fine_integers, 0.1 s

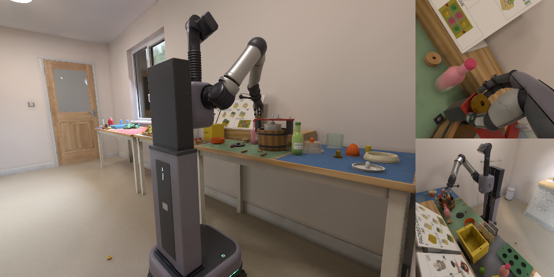R 518 -47 944, -2 -1 -100, 98 20 -2, 37, tips 13 15 105, 20 64 105, 5 64 105, -8 34 55. Base. Camera -587 -796 998, 66 74 -15, 74 -67 -3
51805,-4658,94408,-19761,-24273,268,3704,1258,1461,10459,1979,6405,10538,478,6445,10538,-837,3373,5549,0,0,0

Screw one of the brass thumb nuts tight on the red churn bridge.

52072,-4885,94447,-12219,-28928,41,3695,1245,1482,10457,1979,6419,10538,477,6451,10534,-839,3372,5559,12,-2,-1
